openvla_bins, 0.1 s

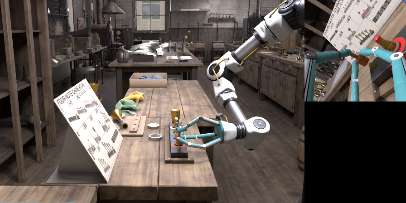R 101 123 1206, -99 6 -13, 3 97 24, 22, tips 0 -16 199, 15 9 199, -16 9 199. Base. Camera 471, -1 -98 -22

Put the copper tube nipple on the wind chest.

128 130 128 128 128 128 9 128 128 128 128 128 128 128 128 128 128 128 128
